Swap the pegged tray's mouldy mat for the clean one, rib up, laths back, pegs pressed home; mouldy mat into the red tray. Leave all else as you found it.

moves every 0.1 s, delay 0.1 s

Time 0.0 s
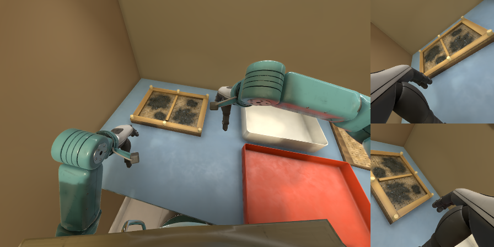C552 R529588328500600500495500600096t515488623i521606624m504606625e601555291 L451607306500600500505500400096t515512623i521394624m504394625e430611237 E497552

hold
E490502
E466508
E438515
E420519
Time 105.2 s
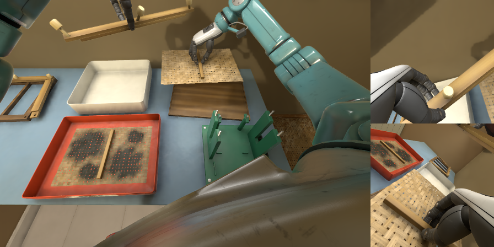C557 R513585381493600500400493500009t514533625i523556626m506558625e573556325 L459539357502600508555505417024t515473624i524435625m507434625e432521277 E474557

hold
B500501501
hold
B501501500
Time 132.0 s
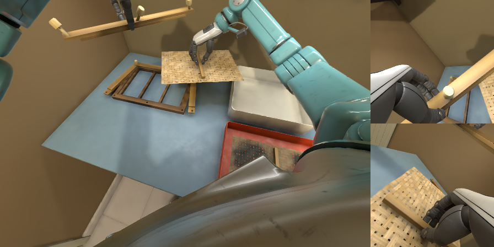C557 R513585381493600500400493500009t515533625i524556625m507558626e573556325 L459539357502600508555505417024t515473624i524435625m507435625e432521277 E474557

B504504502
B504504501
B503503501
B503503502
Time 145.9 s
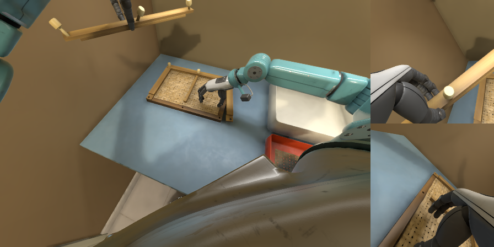C557 R531612347495600502407495537062t515508624i524585625m506585625e613551298 L459539357502600508555506417024t515473625i524435625m507435625e432521277 E474557

R541502488500497500500
R528502492499498500500
R516504496499498500500
R507509498
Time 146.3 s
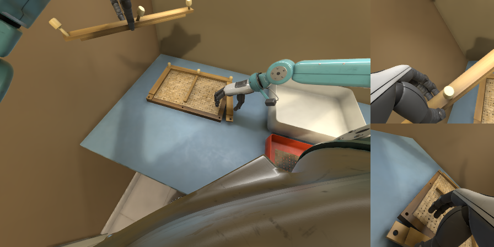C557 R543613343495600502406495534062t515508624i524585625m506585625e618536294 L459539357502600508555506417024t515473625i524435625m507435625e432521277 E474557

R502512500
R494510501
R488506502
R484503503
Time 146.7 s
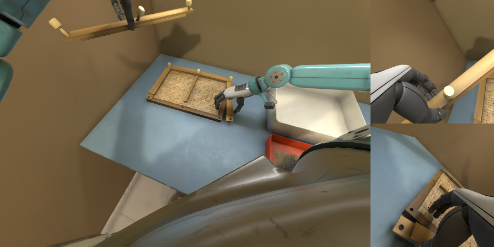C557 R541617344495600501406495533062t515508624i524585625m506585625e617541294 L459539357501600508555506417024t515473625i524435625m507435625e432521277 E474557

R483501503
R484500503
R487500502
R491500501
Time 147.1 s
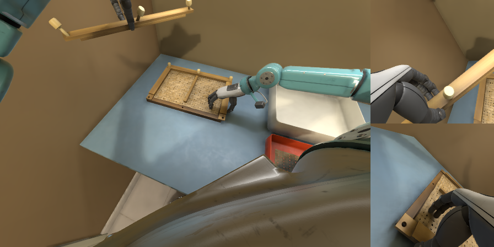C557 R535617345495600501406495533062t515508624i524585625m506585625e614549296 L459539357501600508555506417024t515473625i524435625m507435625e432521277 E474557

R494500500
R497500500
hold
hold
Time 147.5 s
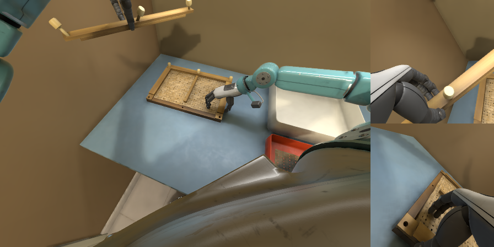C557 R533617345495600501406495533062t515508624i524585625m506585625e614551297 L459539357501600508555506417024t515473625i524435625m507435625e432521277 E474557

R502496500
R504492499
R503485499501501500500
R502480499
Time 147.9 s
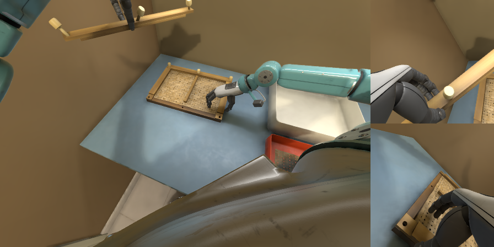C557 R534614345495600502406495534062t515508624i524585625m506585625e615547296 L459539357501600508555506417024t515473625i524435625m507435625e432521277 E474557

R500482500500500500500
R500488500
R500494500
R500498500
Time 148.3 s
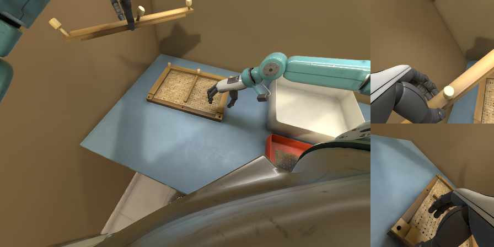C557 R535608345495600502406495534062t515508624i524585625m506585625e616544296 L459539357501600508555506417024t515473625i524435625m507435625e432521277 E474557

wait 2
Ri500501500m500499500
Rt500495501i498506501m500489498
Rt500488500i495514500m499467479
Rt500483499i494516499m500462461
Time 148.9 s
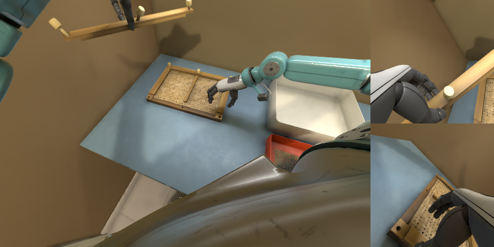C557 R535608345495600502406495534064t515505625i523590626m506577623e615544296 L459539357501600508555506417024t515473625i524435625m507435625e432521277 E474557

Rt500485498i493513498m501475457
Ri496507498m501491472
hold
Rm500499495
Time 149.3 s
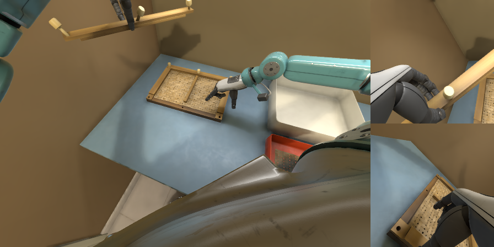C557 R535608345495600502406495534071t515488623i516604624m506544577e615544296 L459539357501600508555506417024t515473625i524435625m507435625e432521277 E474557

Rm500500498
R501498500500503500500t500505501i499493501m500500499 L499503500500501500500
R502495500500507500500t500511501i499488501 L498509501500504500500e492502500
R502492500499511499500t500512501i500489500 L497519502500508500500e482505497
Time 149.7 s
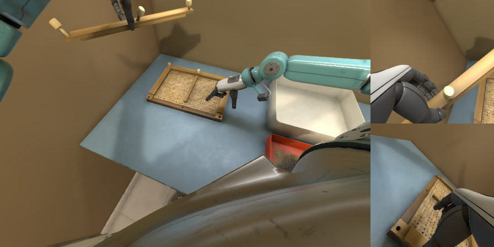C557 R535608345495600502407495537065t515491624i515598626m506544574e616542295 L458540357501600508554506416024t515473625i524435625m507435625e431522277 E474557

R503490500499515499500t500511499i500494498 L495531503500512499500e474509496
R503489500499518499500t500510493i500493490 L495541504499515499500e473512495
R503489499499518499500t500512486i501489483 L497546504499517499500e474513493
R504488499499518499500t500511484i501490484 L501547503500519499500e478519494
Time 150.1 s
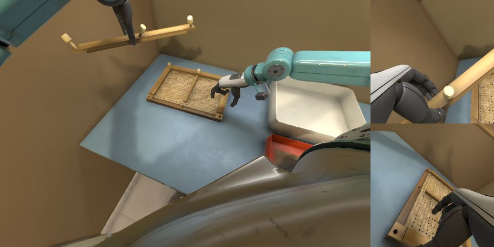C557 R536603344497600501418497557042t515507621i515584620m506544574e617536294 L457555359503600507537505407024t515473625i524435625m507435625e420526275 E474557

R504488499499518499500t501510488i501491491 L505549501500519499500e484526496
R503488500499518499500t500502497i500501501 L512548499499519499500
R503488500499518499500t500504498i500498499m500500498 L520547496499518499500
R504489500499517499500t500503499i500499499m501500500 L526545494500517499500
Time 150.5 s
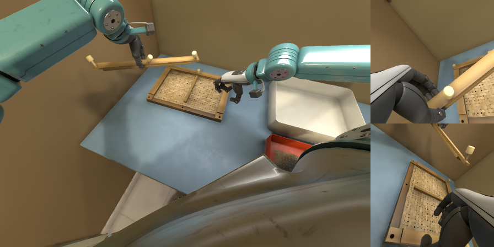C557 R538599344499600501435499576028t516517608i516577609m506544574e618534294 L461576359506600504510504401024t515473625i524435625m507435625e416538274 E474557

R503491500499514499500t501504498i501495497m500500499 L531543492500517499500
R502494500500509500500t501505498i501493498m500500497 L534541491500516499500
R501497500500504500500t500507499i501492498 L536540490500516499500e513521501
Rt500499501i500501501m500500502 L535537490500514499500e515518502
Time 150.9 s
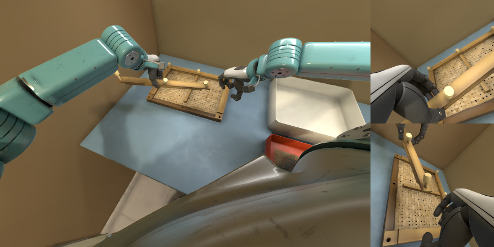C557 R539595344500600500450500586020t517522605i517570606m506544572e617534294 L474594355508600502485504401024t515473625i524435625m507435625e420549274 E474557

Rt500499501i500500501m500500502 L532533491499513499500
Rt500498501i499504502m500500503 L526526493499510499500
L519517495500507499500
L511509497
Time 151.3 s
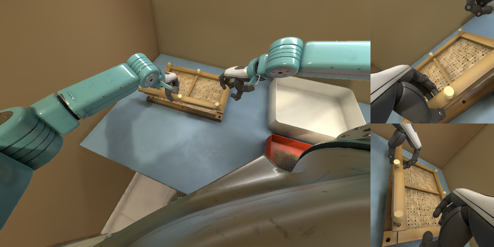C557 R539595344500600500450500587020t516522607i517571608m506544574e617534294 L487607352509600500468503405024t515473625i524435625m507435625e426555274 E474557

L504503499500501500500
hold
Lt501481494i499509497m499507498
hold
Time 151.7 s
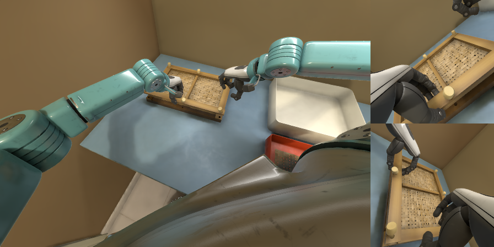C557 R539595344500600500450500587021t516522607i517572608m506544574e617534294 L489609351509600500466503406024t515473625i524435625m507435625e427555274 E474557

hold
hold
hold
hold
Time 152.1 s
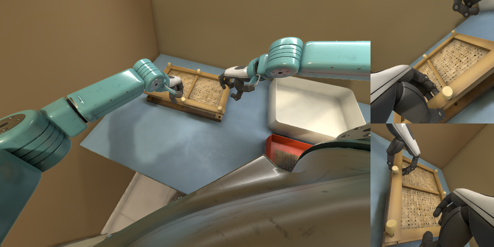C557 R539595344500600500450500587021t516522607i517572608m506544574e617534294 L489609351509600500467503406024t515473624i524435625m506434625e427555274 E474557

L500505500501500501500
L501510500501500502500
L501511500
L500510500
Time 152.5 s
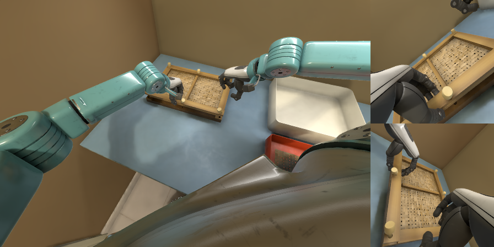C557 R539595344500600500450500587021t516522607i517572608m506544574e617534294 L489612351507600501467503406024t514473624i524435625m506434625e428557274 E474557

L500509500501500500500
L500509500
L500508500
L500508501
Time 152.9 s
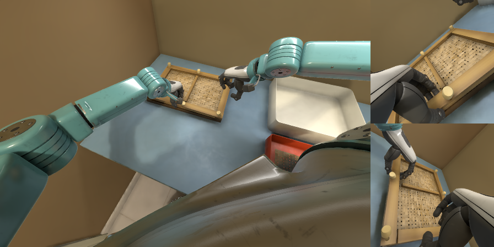C557 R539595344500600500450500587021t516522607i517572608m506544574e617534294 L489616351507600502467504406024t514473624i524435625m506434625e429559273 E474557

L501506502
L501503503
L501503502
L501504502
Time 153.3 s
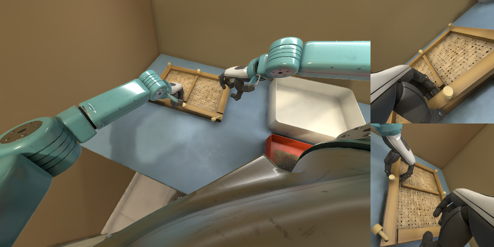C557 R539595344500600500450500587021t516522607i517572608m506544574e617534294 L489617352507600502467504406024t515473624i524435625m506434625e431560274 E474557

hold
L500503500t503481495m500508497
hold
hold
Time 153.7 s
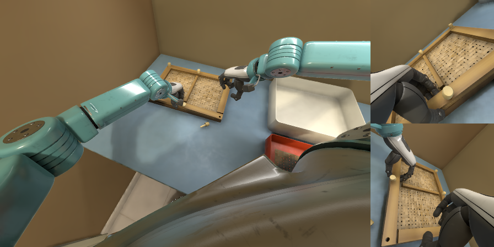C557 R539595344500600500450500587021t516522607i517572608m506544574e617534294 L489618353507600502467504406024t515473624i524435624m506435625e431560274 E474557

L500502500
hold
L500500500
L500499499
L500498499
L500498499501500501500
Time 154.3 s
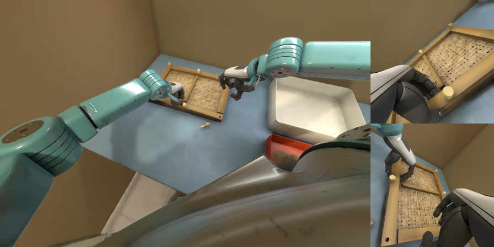C557 R539595344500600500450500587021t516522607i517572608m506544574e617534294 L489617352507600502467504406024t515473624i524435625m506434625e431559274 E474557

L500498499
L499499498
L498499498500499499500
L498500497
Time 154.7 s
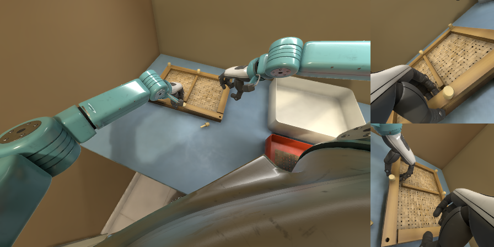C557 R539595344500600500450500587021t516522607i517572608m506544574e617534294 L489617351507600503467505406024t515473624i524435625m506434625e429560273 E474557

L499500497500499500500
hold
hold
hold
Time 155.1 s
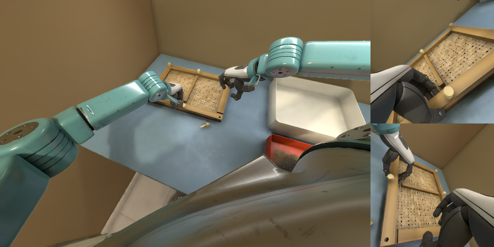C557 R539595344500600500450500587021t516522607i517572608m506544574e617534294 L488617351507600503468505405024t515473624i524435625m506434625e429560273 E474557

L500500500
L500501500499500499500
hold
L500501501499500499500
L500502502499501499500
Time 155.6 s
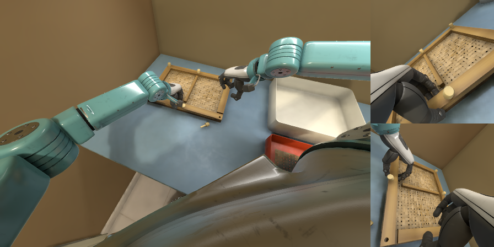C557 R539595344500600500450500587021t516522607i517572608m506544574e617534294 L488617351508600501468504405024t515473624i524435625m506435625e429560273 E474557

L500502502
L500502502
L500502503
L501502503
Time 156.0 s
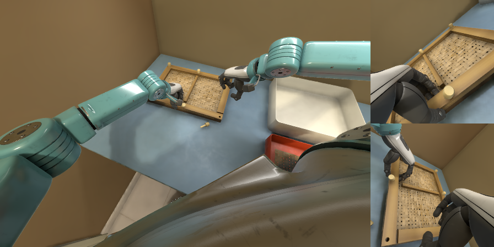C557 R539595344500600500450500587021t516522607i517572608m506544574e617534294 L489618352508600501467504406024t515474624i524435625m506435625e430560273 E474557

L501503503
hold
L500504500
L499504500
hold
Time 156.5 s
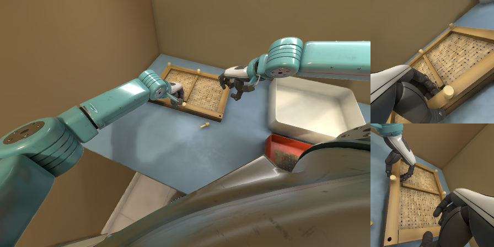C557 R539595344500600500450500587021t516522607i517572608m506544574e617534294 L489618353509600501467504406024t515474624i524435624m506435625e431560274 E474557

hold
L500502500
L500501500
L500501500
L500500499
L501500499
hold
L501501500500501499500
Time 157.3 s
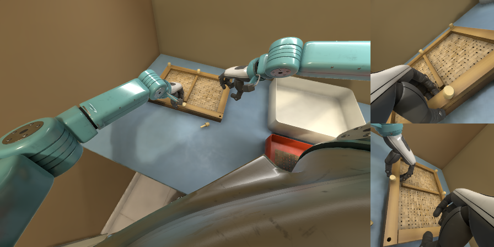C557 R539595344500600500450500587021t516522607i517572608m506544574e617534294 L489618352508600501467504406024t515474624i524435625m506435625e431560273 E474557

hold
L500501500500500499500
L500501500
L500501500e499498501
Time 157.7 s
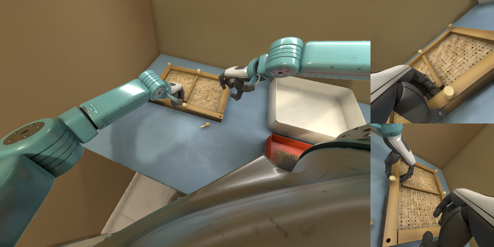C557 R539595344500600500450500587021t516522607i517572608m506544574e617534294 L489618352510600501467504406024t515474624i524435625m506435625e431561273 E474557

Le499497501
L500500500500500499500
hold
hold
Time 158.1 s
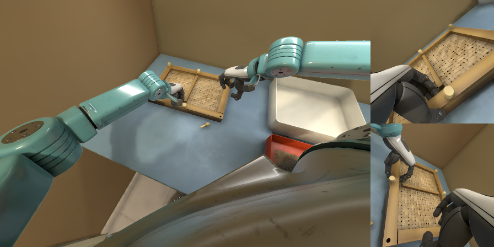C557 R539595344500600500450500587021t516522607i517572608m506544574e617534294 L489618352511599501467504406024t515474624i524435625m506435625e430560273 E474557

hold
L500500501
L499500501
hold
L499501501
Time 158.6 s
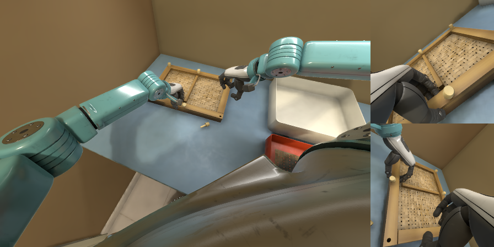C557 R539595344500600500450500587021t516522607i517572608m506544574e617534294 L489618352511599501467504406024t515474624i524435625m506435625e431560273 E474557

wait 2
Lt502485496i498507498m500506497
Lt500495499i499502499m500502499
Lt500501500i500499500m500499500
Lt500501500i501499500m500499500
Lt500502500i501498500m500498500
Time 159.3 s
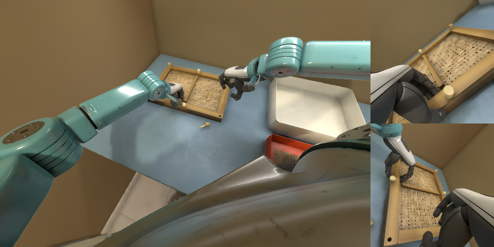C557 R539595344500600500450500587021t516522607i517572608m506544574e617534294 L489619353511599501467504406028t515476625i525433625m507433625e431560273 E474557

Lt500502500i500498500m500497500
Lt500505500i500494500m500493500
Lt500510500i500489501m500486501
Lt500514500i500484501m499480500
Lt500516500i499482501m499475499
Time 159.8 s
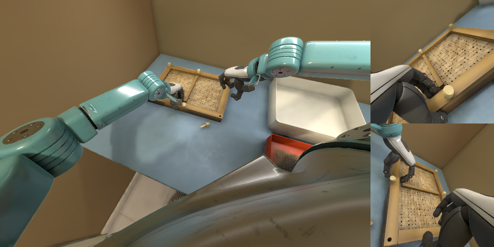C557 R539595344500600500450500587021t516522607i517572608m506544574e617534294 L489619353511599501467504406050t515485625i525421626m506420625e431560273 E474557

Lt500517500i499482500m499473497
Lt500518499i499486500m500483499
Lt500517498i500488499m501490501
Lm501497502
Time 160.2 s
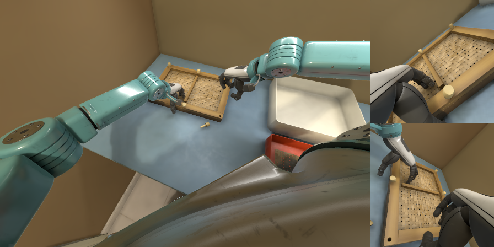C557 R539595344500600500450500587021t516522607i517572608m506544574e617534294 L489619353511599501467504406095t515507624i524400626m506394624e431560273 E474557

Lt500505499i500494499m500500501
hold
Lm500501500
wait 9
L500499500
L500496500
